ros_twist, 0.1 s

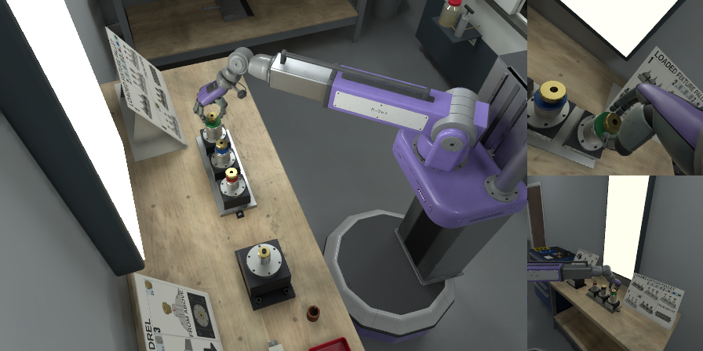R 675 -354 1014, -2 0 -100, 100 -5 -2, 40, tips 15 20 122, 24 75 123, 7 75 122, -8 30 74, -18 31 66. Base. Camera 767 658 2092, -15 -56 -82, -97 26 0

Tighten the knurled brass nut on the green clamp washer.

twist: {linear: {x: -0.006, y: 0.000, z: 0.008}, angular: {x: 0.00, y: 0.02, z: 1.51}}
gripper: {position: 0.032}
thumb: {thumb_x: 0.000, thumb_y: 0.000, thumb_z: 0.000}
index: {index_x: 0.000, index_y: 0.000, index_z: 0.000}
middle: {middle_x: 0.000, middle_y: 0.000, middle_z: 0.000}
ring: {ring_x: 0.000, ring_y: 0.000, ring_z: 0.000}
little: {little_x: 0.000, little_y: 0.000, little_z: 0.000}
cmd_vel: {linear: {x: 0.000, y: 0.000}, angular: {z: 0.00}}
